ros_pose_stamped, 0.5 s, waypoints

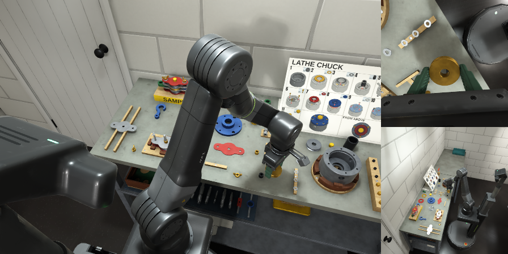R 374 -303 81, 0 0 -100, -86 51 -1, 57. Base. Camera -204 -214 921, 63 23 -75, 28 -96 -7
pose: {position: {x: 0.3737, y: -0.3031, z: 0.0811}, orientation: {x: -0.494, y: 0.870, z: -0.003, w: 0.001}}
gripper: {position: 0.0572}
base: {forward: 0.0000, left: 0.0000, turn_left: 0.000}

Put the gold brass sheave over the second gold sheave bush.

pose: {position: {x: 0.3994, y: -0.1084, z: 0.1088}, orientation: {x: -0.494, y: 0.869, z: -0.001, w: 0.001}}
gripper: {position: 0.0477}
base: {forward: -0.0002, left: -0.0001, turn_left: 0.000}
